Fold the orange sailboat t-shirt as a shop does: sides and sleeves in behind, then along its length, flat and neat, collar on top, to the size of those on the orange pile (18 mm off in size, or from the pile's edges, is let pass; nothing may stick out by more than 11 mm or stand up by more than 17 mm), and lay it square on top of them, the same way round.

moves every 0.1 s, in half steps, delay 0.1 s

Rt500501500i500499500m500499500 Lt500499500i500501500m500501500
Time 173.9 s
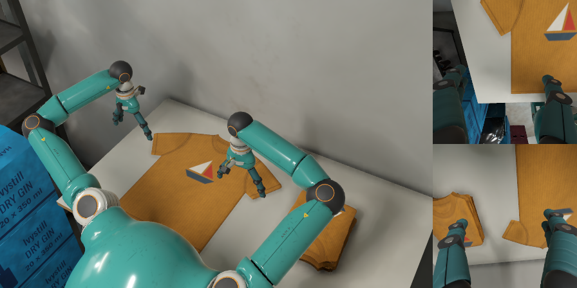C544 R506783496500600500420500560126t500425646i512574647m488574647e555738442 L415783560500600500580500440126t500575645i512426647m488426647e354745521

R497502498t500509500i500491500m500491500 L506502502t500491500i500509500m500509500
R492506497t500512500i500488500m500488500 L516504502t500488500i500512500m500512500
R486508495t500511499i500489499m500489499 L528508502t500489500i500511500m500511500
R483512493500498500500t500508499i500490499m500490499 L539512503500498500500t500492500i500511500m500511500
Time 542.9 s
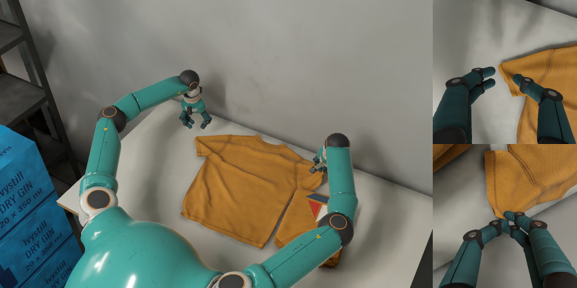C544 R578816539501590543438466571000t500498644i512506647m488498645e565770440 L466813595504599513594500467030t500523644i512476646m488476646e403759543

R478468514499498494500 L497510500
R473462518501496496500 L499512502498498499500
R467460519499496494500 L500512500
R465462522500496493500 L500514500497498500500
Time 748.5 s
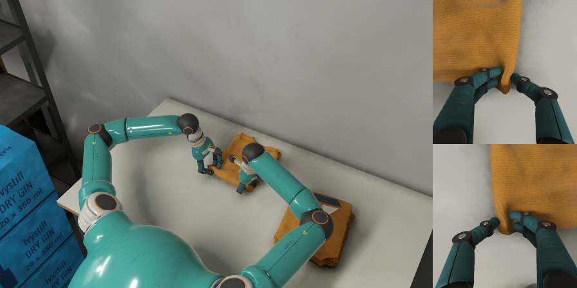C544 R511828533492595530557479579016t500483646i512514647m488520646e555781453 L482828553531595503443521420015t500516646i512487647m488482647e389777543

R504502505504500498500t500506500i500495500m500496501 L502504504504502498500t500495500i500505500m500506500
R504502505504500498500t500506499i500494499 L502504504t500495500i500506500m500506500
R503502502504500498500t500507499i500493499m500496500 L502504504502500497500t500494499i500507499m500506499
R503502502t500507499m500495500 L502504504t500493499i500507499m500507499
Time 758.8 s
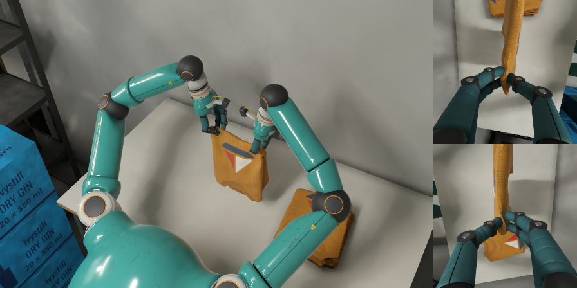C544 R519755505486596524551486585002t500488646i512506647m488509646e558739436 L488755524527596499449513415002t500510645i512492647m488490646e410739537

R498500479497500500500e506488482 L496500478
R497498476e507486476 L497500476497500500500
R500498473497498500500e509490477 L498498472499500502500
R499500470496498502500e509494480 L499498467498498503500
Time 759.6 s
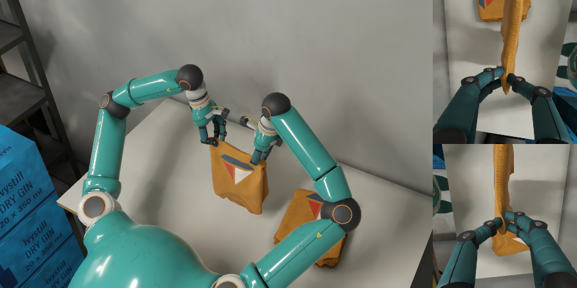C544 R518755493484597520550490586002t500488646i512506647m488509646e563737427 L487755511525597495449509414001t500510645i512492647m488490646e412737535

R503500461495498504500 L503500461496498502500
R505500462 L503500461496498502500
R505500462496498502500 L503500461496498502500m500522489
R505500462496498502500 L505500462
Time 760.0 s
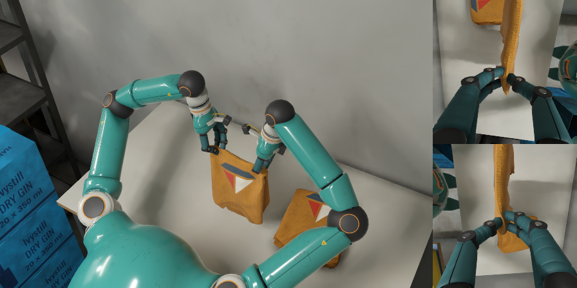C544 R519755485482597518550493586002t500488646i512506647m488509646e565738423 L488755503524597494451506413001t500510645i512492647m488490646e415736535

R507500463496498502500 L507500463496500502500e511486491
R507500463496500502500 L508500461e511486491
R508500461496500502500 L508500461497500500500
R508500461 L507502459496500502500
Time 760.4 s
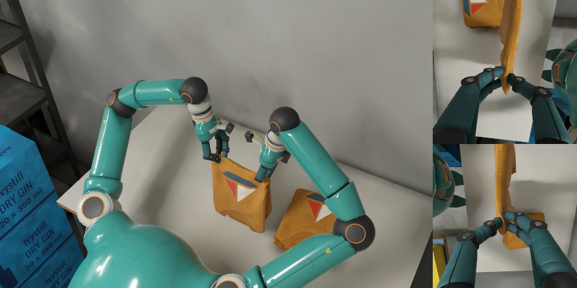C544 R520755477481597515549496587002t500488646i512506647m488509646e568739417 L489755495523597492451504413001t500510645i512492647m488490646e418733533

R511502461497500500500 L509502460496500502500
R511502461496500502500 L511502461497500500500
R511504461496500502500 L512502459497500500500
R512504459496500502500 L512502459496500502500
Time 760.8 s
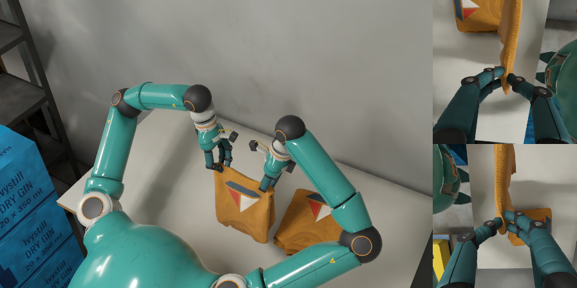C544 R523756467480597513549499587002t500488646i512506647m488509646e571740409 L492756485521597490451501413001t500510645i512492647m488490646e424731530

R513502460 L512504459
R515504462496500502500 L513504460497500500500
R517504463 L514504463497500500500
R515504464496500502500 L517504466496500502500
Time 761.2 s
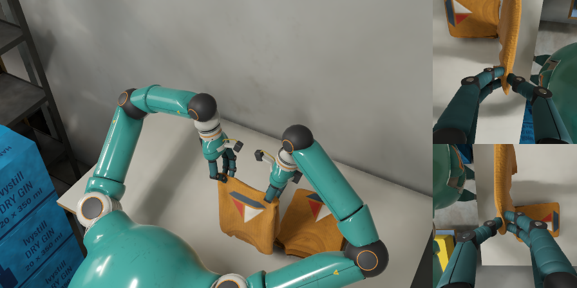C544 R526757459478597511549501587002t500488646i512506647m488509646e573742401 L494757476520597488451499413001t500510645i512492647m488490646e429730527

R517504466 L520504465
R520506468497498500500 L520504468497500500500e522492483
R524506470496500502500e502504462 L521506471496500499500e522492483
R524504473 L522506472497500500500
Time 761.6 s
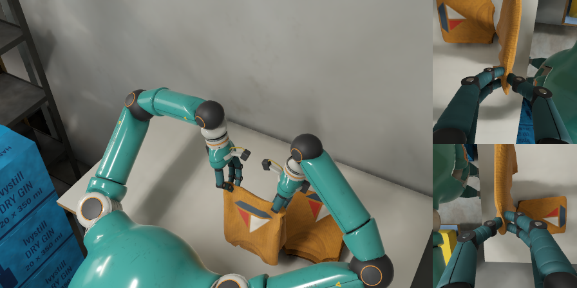C544 R530758451477597509549504587002t500488646i512506647m488508646e574744393 L499758469519597485451497413001t500510645i512493647m488490646e435729524

R526504474 L526506474
R526508474 L527508472
R526508474 L527508472497500500500
R528510474497498500500 L527508472
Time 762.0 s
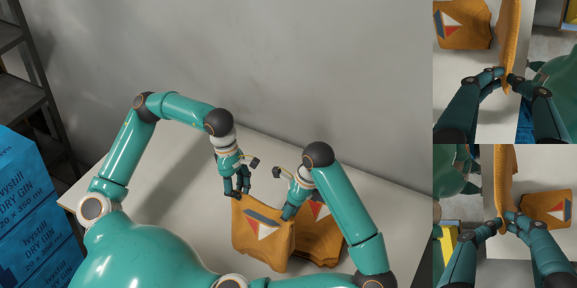C544 R536759446477597509550504587002t500488646i512506647m488508646e574746385 L504760463519597485451496413001t500510645i512493647m488490646e441728520

R530510475 L528510474
R530510475 L528510474
R528510474 L528510474
R527512475 L528510474
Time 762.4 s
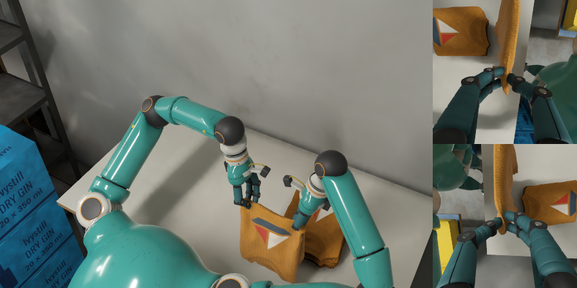C544 R542762440476597508549505587002t500488646i512506647m488508646e573748377 L511762457519597484451495413001t500510645i512493647m488490646e448729516

R529512476 L529512476
R529512479 L528512478
R525510481 L525510481497500500500
R523510485497500500500 L523510485e517500483
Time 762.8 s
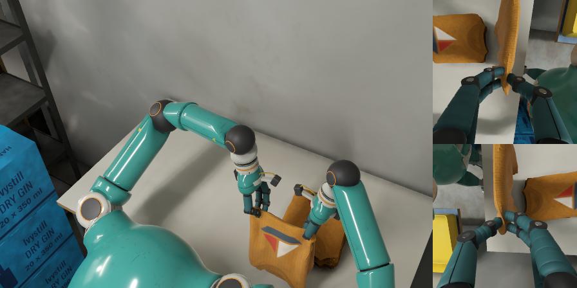C544 R548764435476597508549505587002t500488646i512506647m488508646e572749370 L517764452519597483451494413001t500510645i512493647m488490646e454729511

R522510486 L523510489
R521508491 L520508492
R519508494 L517510493
R516508494 L516508494
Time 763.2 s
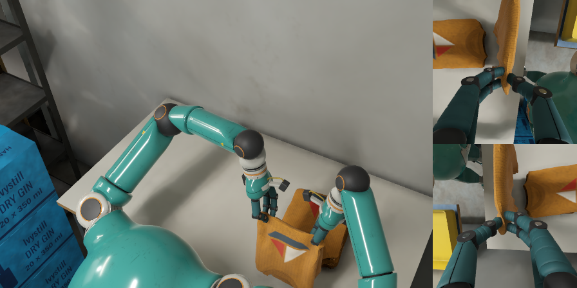C544 R553766433476597507549506587002t500488646i512506647m488508646e571750367 L521766450518597483451494413001t500510645i512493647m488490646e457730508

R515506496 L513506495
R511506498 L511504498
R508504499 L508504499
R504502498
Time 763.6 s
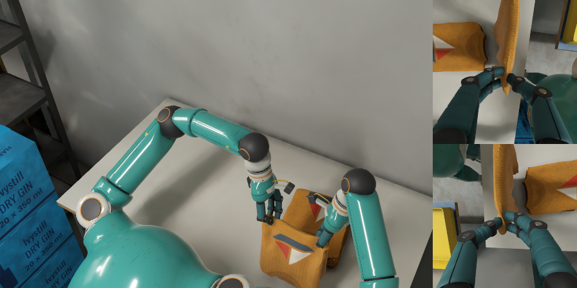C544 R555767432476597507549506587002t500488646i512506647m488508646e570750365 L524768449519597483451494413001t500510645i512493647m488490646e458731507

hold
hold
hold
hold
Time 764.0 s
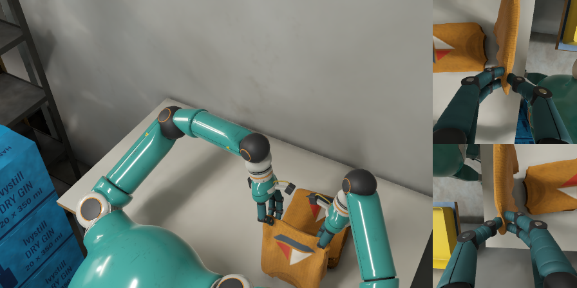C544 R555768432476597507549506587002t500488646i512506647m488508646e570750365 L524768449519597483451494413001t500510645i512493647m488490646e458731507

hold
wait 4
R502500504 L502500501502500501500
R504502508502498501500 L503502502502498501500
R507504510503496500500 L505504503501496498500
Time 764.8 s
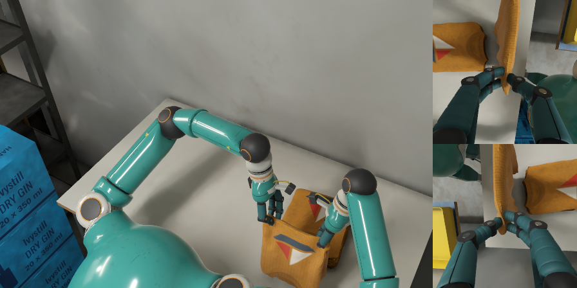C544 R556768433476597507548506587002t500488646i512506647m488508646e570750366 L524768449518597484452494413001t500510645i512493647m488490646e459731507

R511504513501496498500 L507504505501496498500
R512504518501494498500 L507504507503494500500
R513506519503494500500 L509504509503492500500
R514506522503494500500 L509506511501494498500
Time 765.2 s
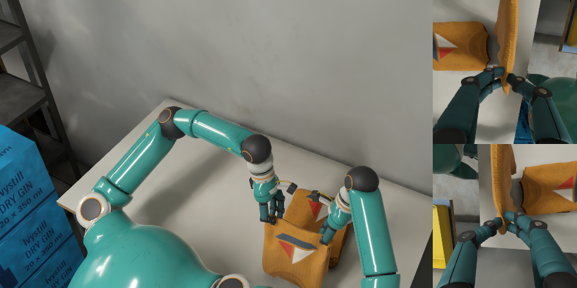C544 R558769436477597507545504589002t500488646i512506647m488508646e571751368 L525769451519597486455496411001t500510645i512493647m488490646e459731506

R515506523503494500500 L510506514501496498500
R514506525 L510506517
R513508524501500498500 L511506520503498500500
R511508523504500498500 L511508523
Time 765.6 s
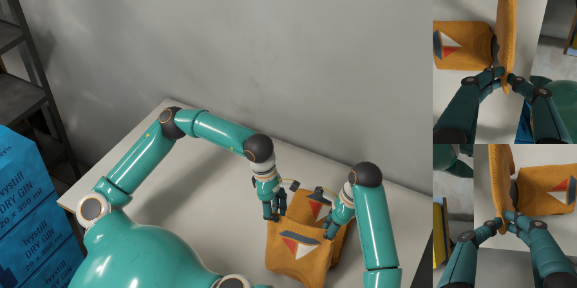C544 R562770442477597508543503590002t500488646i512506647m488508646e573751373 L528770454521597488458498409001t500510645i512493647m488490646e459731507

R511506523 L512506525503500500500
R511506523 L512506525
R509506521501500498500e502496514 L512506525501500498500
R509508521 L512508525501500498500
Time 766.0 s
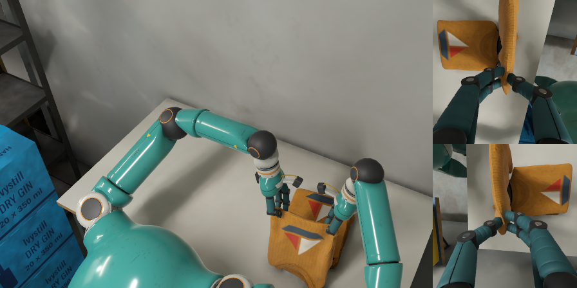C544 R564772446477597510542501591002t500489646i512506647m488508646e574752375 L530772459521597489458499409001t500510645i512493647m488490646e459733508

R509506521503500500500 L510508524503500500500
R511508523 L510510524503500500500
R511510523 L511510523
R510512524501500498500 L511510523
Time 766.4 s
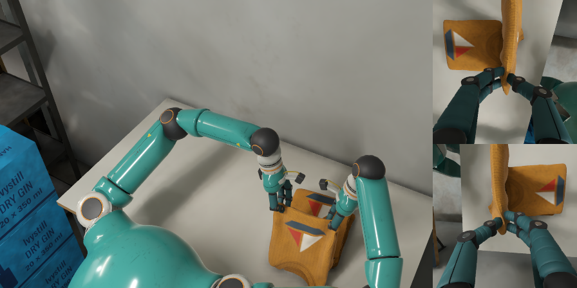C544 R566773451478597511542500591002t500489646i512506647m488508646e575752378 L533774464522597490457500410001t500510645i512493647m488490646e459734510

R509512521 L509512521
R509512521 L508512523501500498500
R511512523 L509512521
R509512521 L509512521
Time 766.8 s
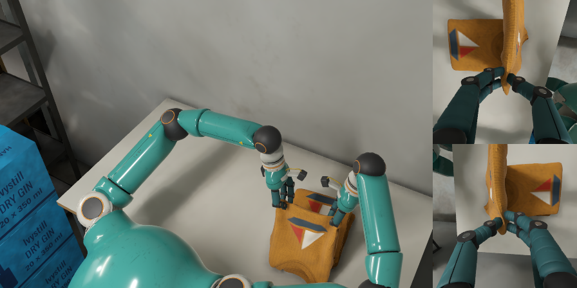C544 R568776456478597511543499591002t500489646i512506647m488508646e576753383 L535776470522597491457501409001t500510645i512493647m488490646e459737512

R509514521503500500500 L509514521
R511514520 L509514521
R511514520 L511514520503500500500
R509514521 L511514520
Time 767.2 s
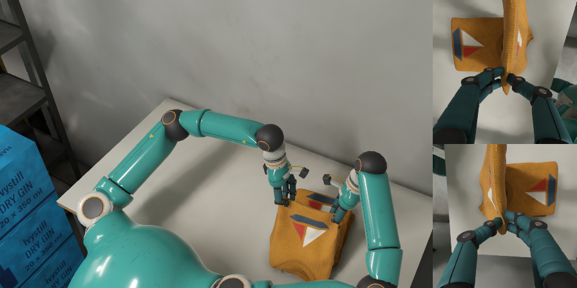C544 R570779461478597512543498590002t500489646i512506647m488508646e577754386 L537779474522597491457502410001t500510645i512493647m488490646e459739513

R508514520 L509514519
R508514520501500498500 L508516520
R509516519 L509516521e497504505
R509516519 L509516521
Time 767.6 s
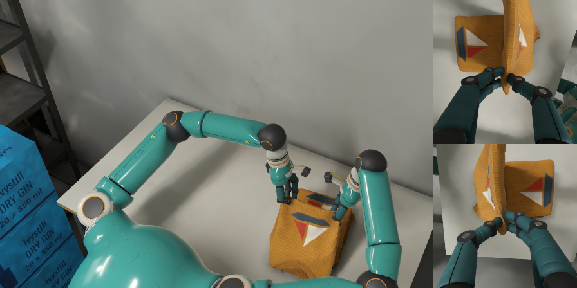C544 R572783465479597513543497590002t500489646i512506647m488508646e577756390 L539783479522597492457502410001t500510645i512493647m488490646e459741514

R509516519 L509514519
R509518519 L509516519501500498500
R509518519 L509518519
R509516519 L507518517
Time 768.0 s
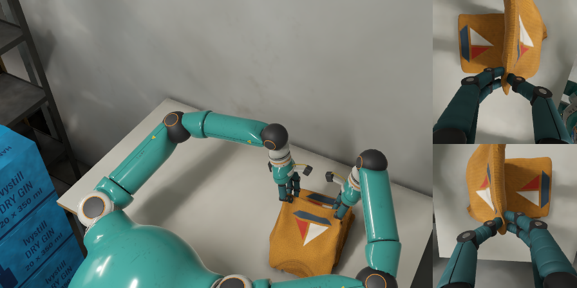C544 R574786469479597513543497590002t500489646i512506647m488508646e578757393 L541786483523597492457503410001t500510645i512493647m488490646e459743515

R509516519503500500500 L507518517
R509518519 L509518519
R509518519 L509518519503500500500
R509518519e500498514 L509518519
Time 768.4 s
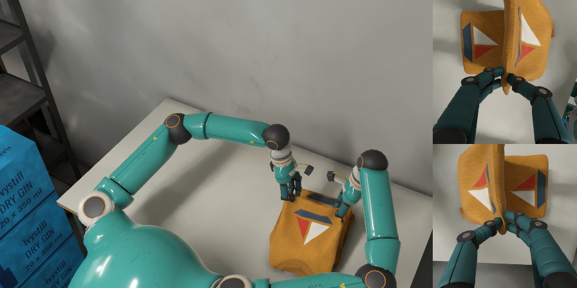C544 R576790473479597514543496590002t500489646i512506647m488508646e578759396 L543790487523597493457504410001t500510645i512493647m488490646e460746516

R507518517e499498512 L507518517
R507518517e501506513 L507518517
R507518517501500498500 L507518517
R507518517 L507520517
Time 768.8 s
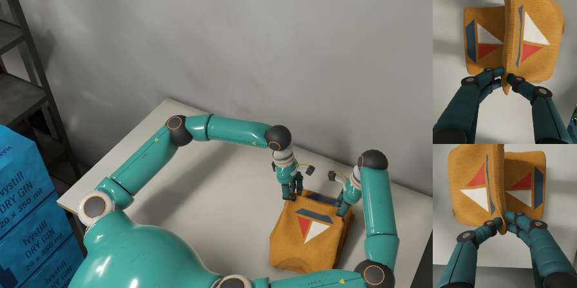C544 R578794477479597514543496590002t500489646i512506647m488508646e578759398 L545794490523597493457504410001t500510645i512492647m488490646e460748517

R508522516 L507522517
R507520517502500501500 L507520517501500498500
R507520517503500500500 L507520517
R508520516 L507520517
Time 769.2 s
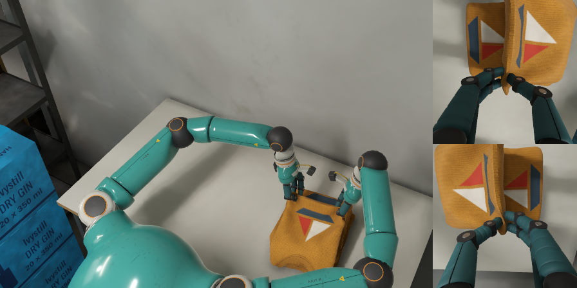C544 R580799481480597515543495590002t500489646i512506647m488508646e578762402 L547799494524597494457505410001t500510645i512492647m488490646e461751518

R508518516 L507518517502500501500
R507518517 L507518517
R509518519 L507516517
R509516519 L509516519501500498500
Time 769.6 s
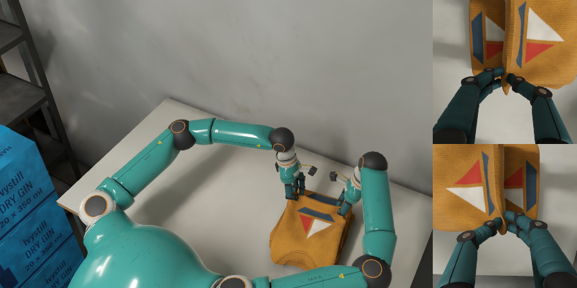C544 R581802484480597515543495590002t500489646i512506647m488508646e578763404 L548802498523597494457505410001t500510645i512492647m488490646e461753518

R508516520 L509516519
R509514519 L509516519
R509514519 L509514519
R507512517 L507512517
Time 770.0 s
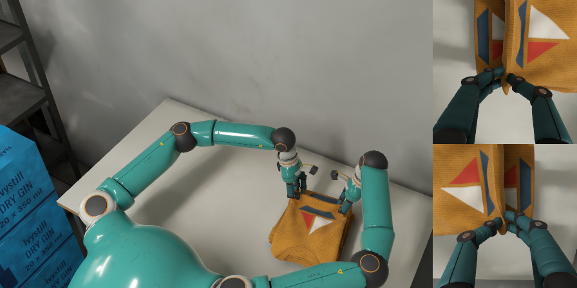C544 R583806489480597515543495590002t500489646i512506647m488509646e578765409 L550806502524597494457505410001t500510645i512492647m488490646e462756518

R507510515 L507510515
R506508512 L507508515
R506508512 L506508512
R505506511 L504506508
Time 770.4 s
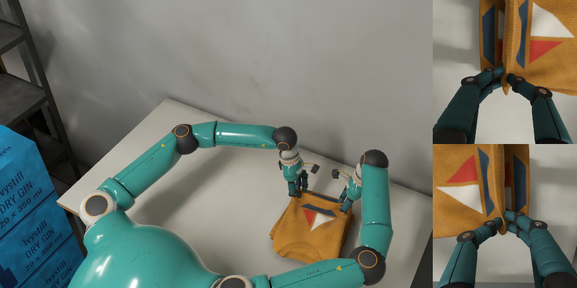C544 R585808491480597515543495590002t500489646i512506647m488509646e578766412 L552808505524597494457505410001t500510645i512492647m488490646e463757518

R503504507 L503504507
hold
hold
hold
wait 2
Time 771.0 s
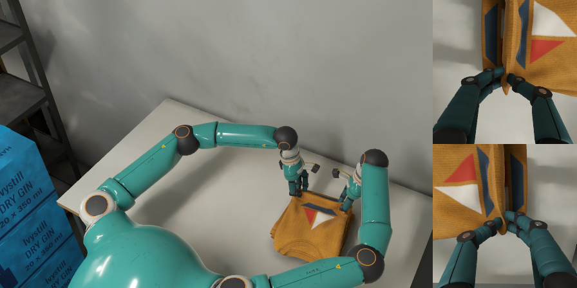C544 R585808493480597515543495590002t500489646i512506647m488509646e577767413 L552808506524597495457506410001t500510645i512492647m488490646e464758517

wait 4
R502502501 L502502501
R503504502
R502506504503498500500 L502506504
R502508504 L502508504
R505508503 L503508502503498500500
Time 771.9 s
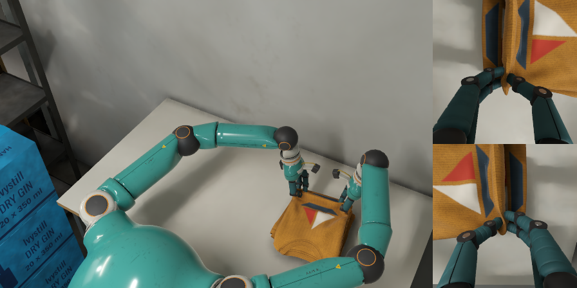C544 R586809493480597516542494590002t500489646i512506647m488509646e577767413 L552809507524597495457506410001t500510645i512492647m488490646e464758517

R505508503 L505506503
R502506504501500498500 L502506504
R500506503 L502506504
hold
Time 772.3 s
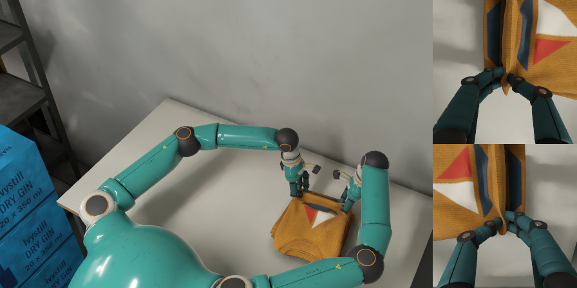C544 R586811494481597517542493590002t500489645i512506647m488509646e577768414 L553811507524597496458507409001t500510645i512492647m488490646e464759517

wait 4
Rt500528483i500477487m500481490 Lt500473484i500524487m500521490
Rt500515491i500491493m500493495 L500502500501500498500t500486492i500510493m500509495
R502500501t500493499i500512499m500511500 L500502503t500509499i500489498m500490499
R503500502t500480500i500522499m500521501 L501502506t500522500i500478499m500480500
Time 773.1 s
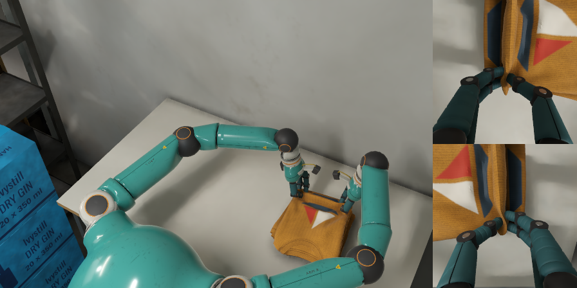C544 R586811494481597517542493590002t500489645i512507646m488510645e577768414 L553811507525597496458507410003t500510644i512491647m488489646e464759517

R504500505503500500500t500477501i500525500m500523501 L503500507501500498500t500524501i500477500m500479501
R501500506t500479501i500518500m500515501 L502500504t500518501
R501500506t500487500i500507500m500506500 L502498504503500500500i500494500m500494500
R503500507501500498500m500501500 L502500504t500505500m500499500
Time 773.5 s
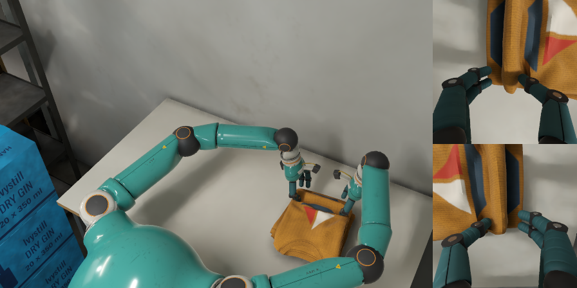C544 R587811495481597518542492590048t500466645i512531646m488531646e577768414 L554811509526597497458508410047t500533645i512469646m488469646e464759518

R504500505 L504500505t500503501
R504498505503500500500t500499500 L503500507501500498500
R504498505503500500500t500501500 L503498507t500500501
R502500504t500503500 L503498507503500500500t500499500
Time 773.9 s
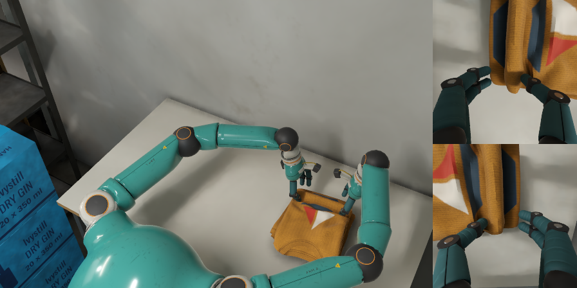C544 R588811496482596519542490590053t500462645i512531646m488532646e577768415 L554811510526596498458510410050t500536646i512468646m488469646e464759517

R501500506501500498500t500504500 L502500504t500498500
R503498507503500500500t500504500 L502500504503500500500t500497500
R503498507503500500500t500504500 L503500507
R504500505t500504500 L503498507501500498500t500497500
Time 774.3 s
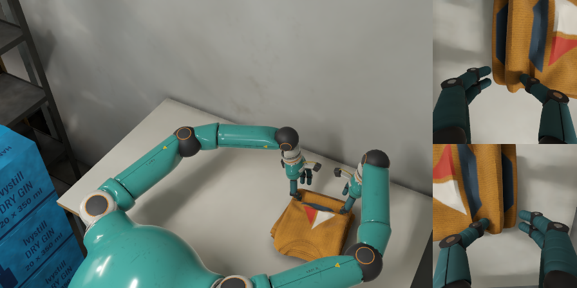C544 R588810497482596520542489590049t500465645i512531646m488532646e577768415 L555811511527596500458511410048t500534646i512468646m488469646e464759517

R502500504501500498500 L502498504501500498500
R502500504t500503500 L502500504
R500498503503500500500 L502500501503500500500
R499500502503500500500t500502500
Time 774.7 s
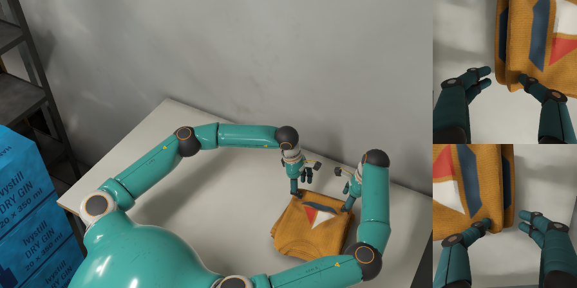C544 R589810498483596521542488590046t500468645i512531646m488532646e577768416 L555810512527596500458512410046t500532646i512468646m488469646e464759517

R500500500t500501500
Rt500500501
Lt500500499
hold
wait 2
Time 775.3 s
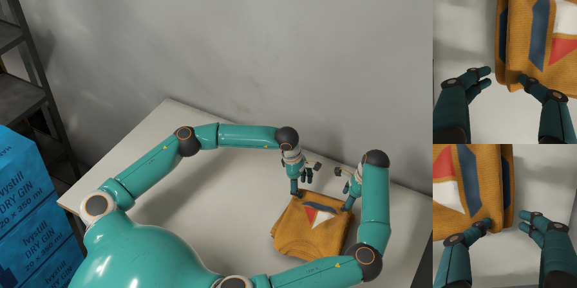C544 R588810498483596522542487590046t500468645i512531646m488532646e577768415 L555810512527596501458513410046t500532645i512468646m488469646e464759517

hold
Rt500499499
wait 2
R500502500
R500502500501500498500 L500502500501500498500
R500504500
R500504500501500498500 L500504500503500500500
R500504500503500500500 L502504501503500500500t500500501
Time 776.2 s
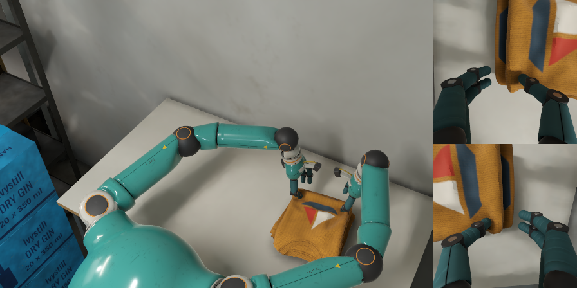C544 R588811498484596523542486590046t500468645i512531646m488532646e577768415 L555810512528596502458514410046t500532645i512468646m488469646e464759517

R500504500503500500500e502494494 L502502501503500500500
L500502500503500500500
R500502503501500498500 L500502500
L502502504501500498500
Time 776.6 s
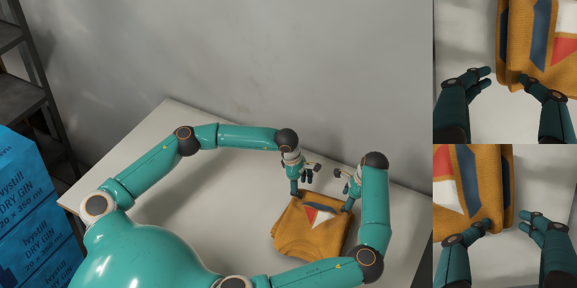C544 R588811498484596524542484590046t500468645i512531646m488532646e577768414 L555811512528596504458516411047t500532646i512468646m488469646e464759517

R502502504503500500500 L504502505
R503500507t500500501 L503502507503500500500
R504502508 L503502507
R503502510501500498500 L504500508
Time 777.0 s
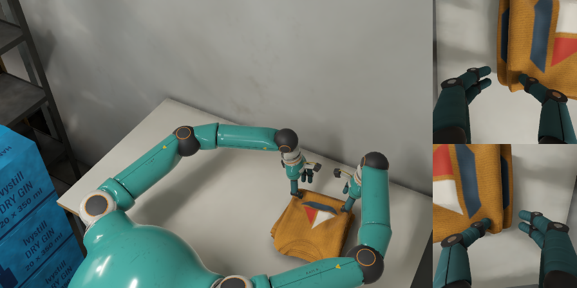C544 R589811499485596525542483589047t500467645i512531646m488532646e577768414 L556811513529596505458517411047t500532646i512468646m488469646e464759517

R505502511502500497500t500502500 L506502509501500498500
R505502511 L505502511t500499499
R505502511503500500500 L505500511503500500500
R506502509t500503499 L505500511
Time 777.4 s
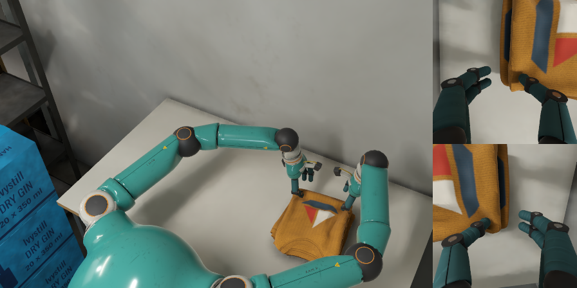C544 R589811501486596526541482589048t500466646i512531646m488532646e577768415 L556811514530595505458518411047t500533646i512468646m488469646e464759517

R504502508 L504500508
Rt500503499 Lt500499500
Rt500503500
R502502501
